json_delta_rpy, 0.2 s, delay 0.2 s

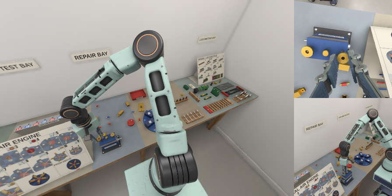R 325 275 144, 0 0 -100, -40 92 0, 22. Base. Camera -5 104 714, 65 -27 -71, -38 -92 0

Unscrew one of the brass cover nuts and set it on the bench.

{"arm": {"position": {"x": 1.3, "y": -7.4, "z": 16.6}, "rotation": {"roll": 0.0, "pitch": 0.0, "yaw": -5.4}, "grip": 0.11}}
